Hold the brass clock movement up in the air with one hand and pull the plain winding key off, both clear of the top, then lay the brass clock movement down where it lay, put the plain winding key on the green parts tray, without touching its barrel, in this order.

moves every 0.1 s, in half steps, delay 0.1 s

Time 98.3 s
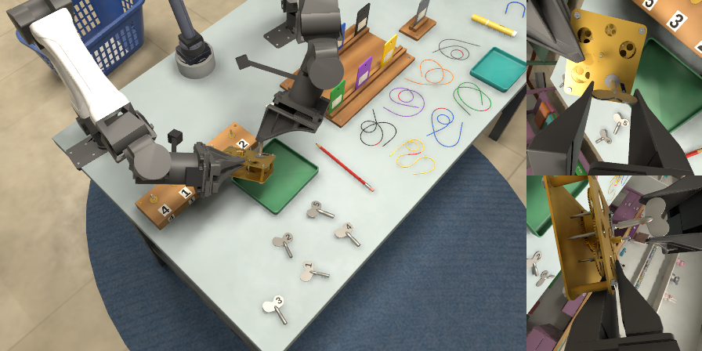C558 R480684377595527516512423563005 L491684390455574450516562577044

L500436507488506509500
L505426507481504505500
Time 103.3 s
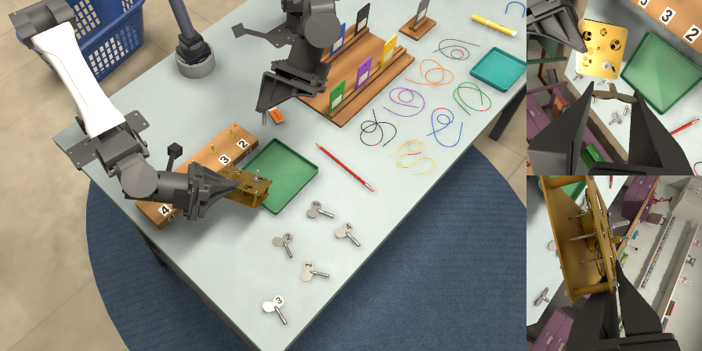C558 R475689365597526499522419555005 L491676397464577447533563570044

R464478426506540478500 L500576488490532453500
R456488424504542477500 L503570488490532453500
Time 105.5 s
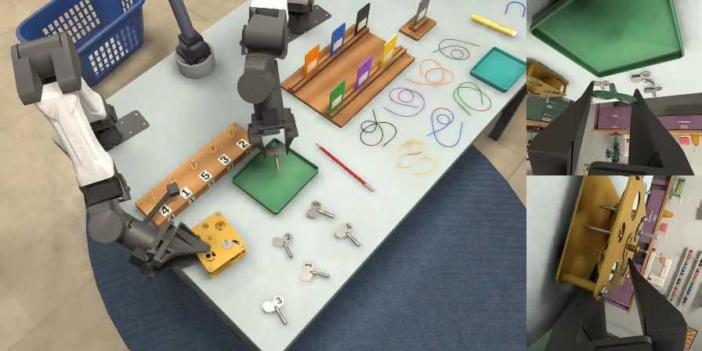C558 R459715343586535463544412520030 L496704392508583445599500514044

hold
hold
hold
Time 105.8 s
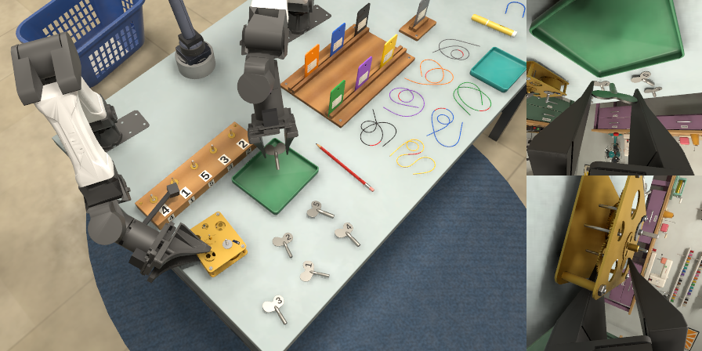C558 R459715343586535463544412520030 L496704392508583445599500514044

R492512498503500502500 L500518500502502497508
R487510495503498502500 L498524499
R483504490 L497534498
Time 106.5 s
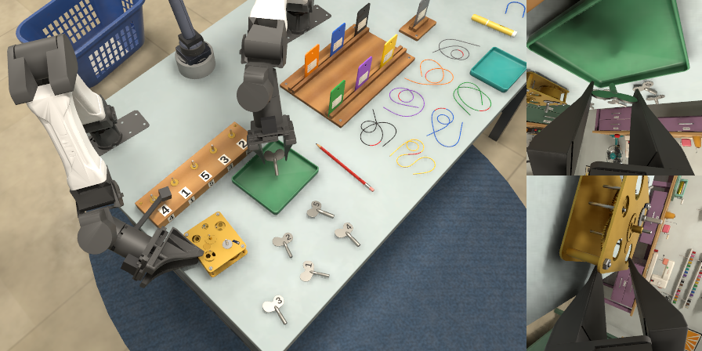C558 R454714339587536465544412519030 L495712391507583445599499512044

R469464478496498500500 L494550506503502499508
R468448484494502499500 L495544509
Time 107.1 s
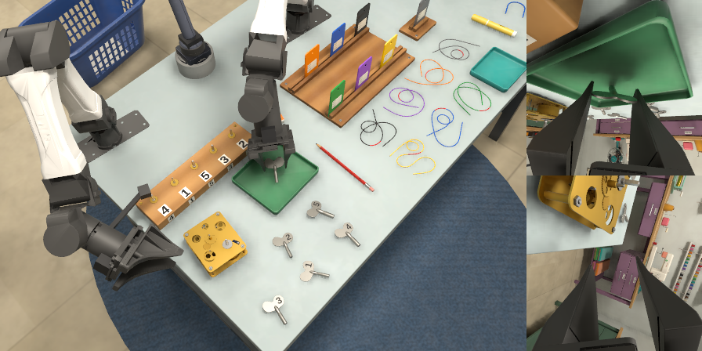C558 R446701336585535461545412518068 L495719393507583445599499512044

R476436498498510499500 L496528511
R481452496500508500500 L495524509
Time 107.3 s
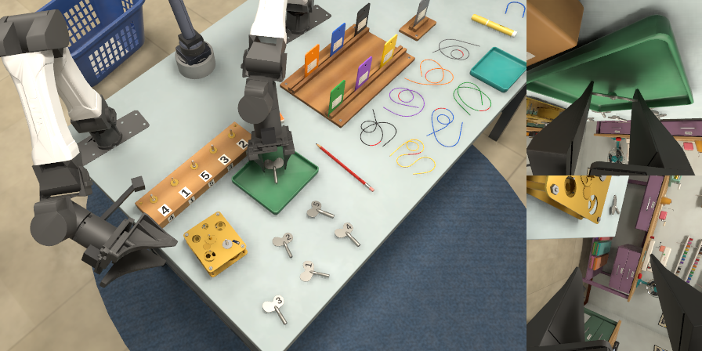C558 R444696336584535458545412517075 L495721393507583444599500512044

R487464495 L496522511
L496522514505500499500
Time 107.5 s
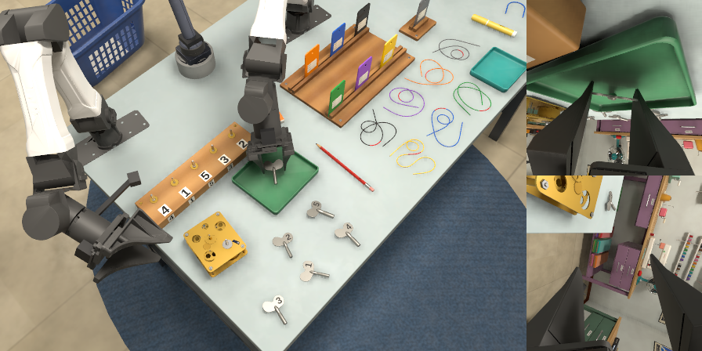C558 R443693336583535458545412516075 L495721392507582443599500512044

R494484494497504501500
R496486495
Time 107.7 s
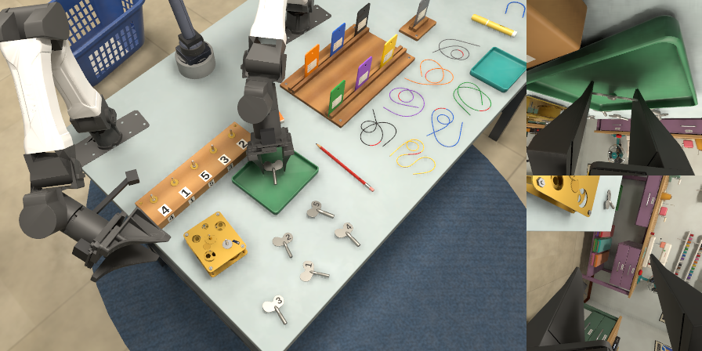C558 R442693336583536457546412516075 L494721392507582443599500512044

hold
L497520517508500498490
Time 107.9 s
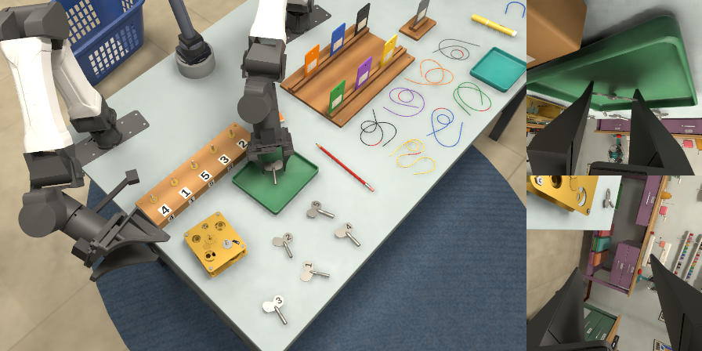C558 R442692336583535457546413516075 L494721392507582443599500512044

L497518517
L497514517507500500509
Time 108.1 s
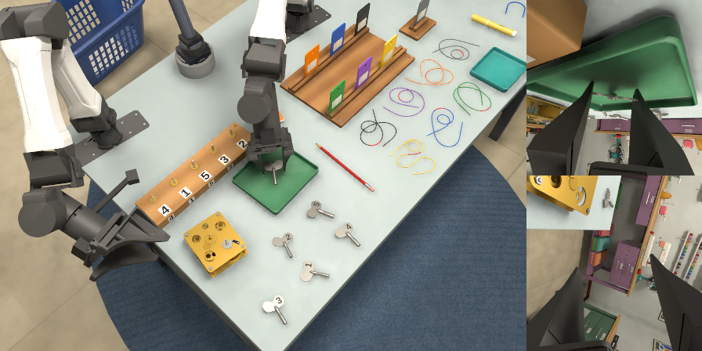C558 R442692336583535457546413516075 L494721392507582443599500512044

L496506514505500499490
L496496514505500499516
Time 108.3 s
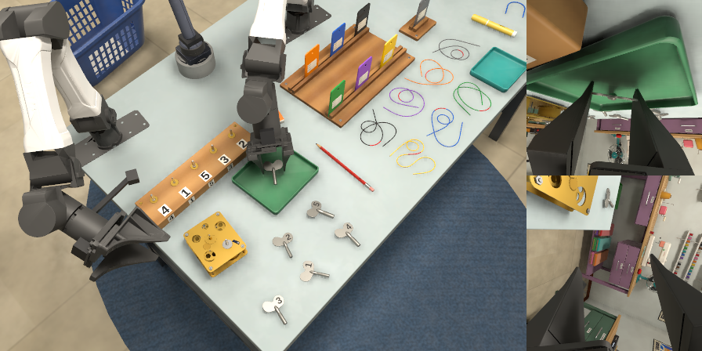C558 R442692336583535457546413516075 L494721392507582443599500512044

L497476510503500499500
L498454508502500501518
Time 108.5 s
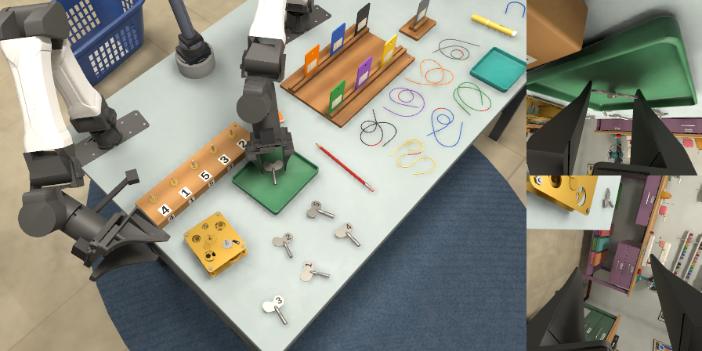C558 R442692336583535457546413516075 L495720393508582444599499512060

L496428507
L492406507494500503508
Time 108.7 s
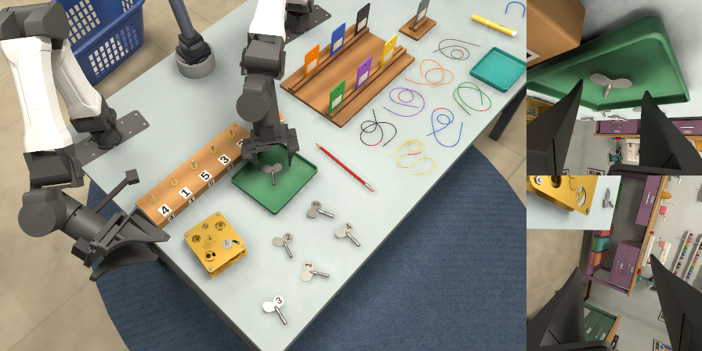C558 R442692336583535457546413516075 L495718394508583445599498512065

L491392516
L490392522
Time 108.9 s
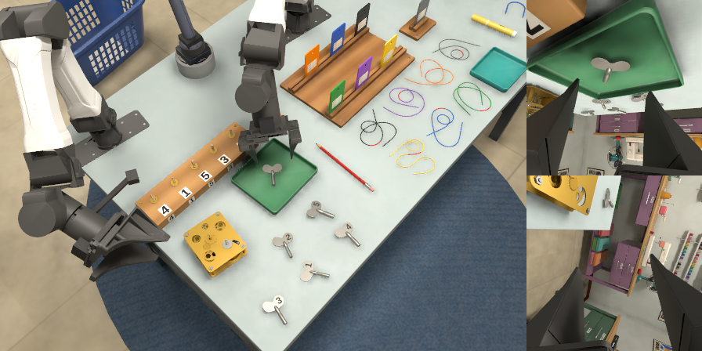C558 R442692336583535457546413516075 L495709396508583445599499512073

L491410523
L494432518
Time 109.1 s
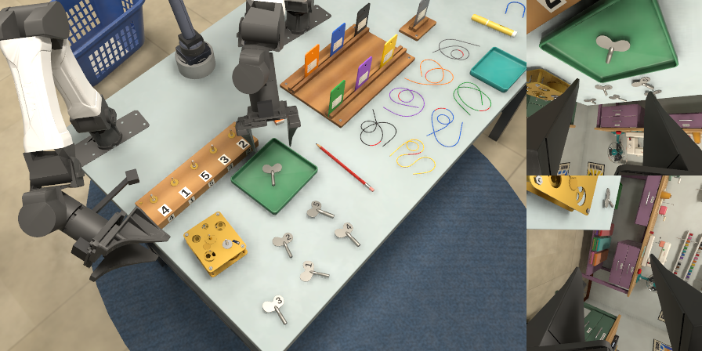C558 R442692336583535457546413516075 L494701398507582444599500512073

L497458512
hold
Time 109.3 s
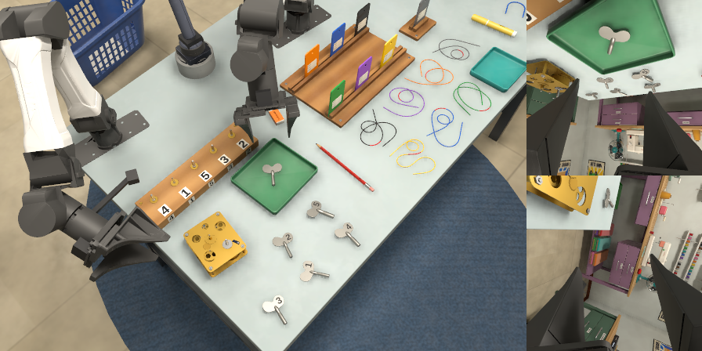C558 R442692336583535457546413516075 L494699399507582444599500512073

hold
hold
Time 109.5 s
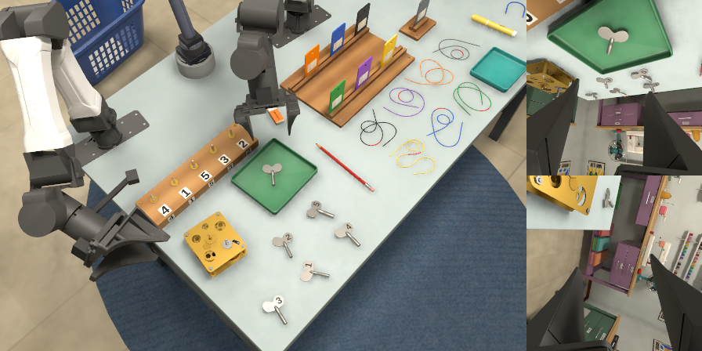C558 R442692336583535457546413516075 L494699400507583444599500512073

hold
hold
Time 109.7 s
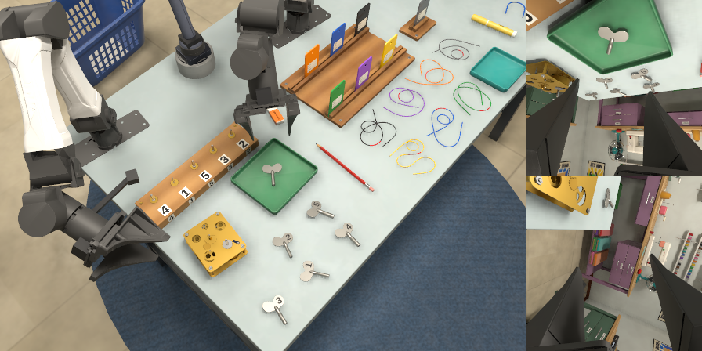C558 R442692336583535457546413516075 L494699400507583444599500512073

hold
hold
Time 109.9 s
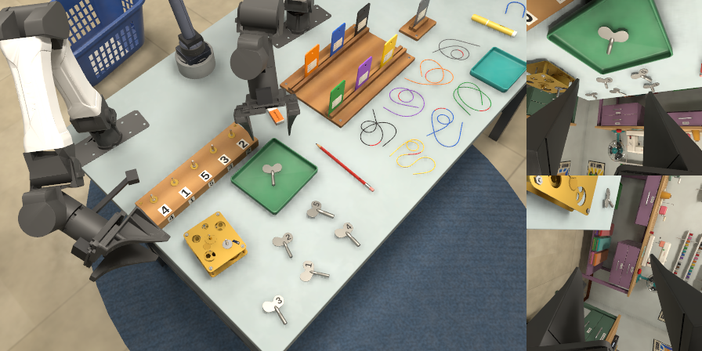C558 R442692336583535457546413516075 L494699400507583444599500512073

hold
hold
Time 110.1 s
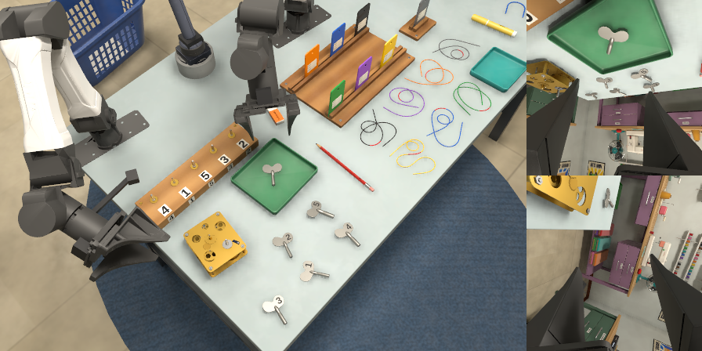C558 R442692336583535457546413516075 L494699400507583444599500512073

done
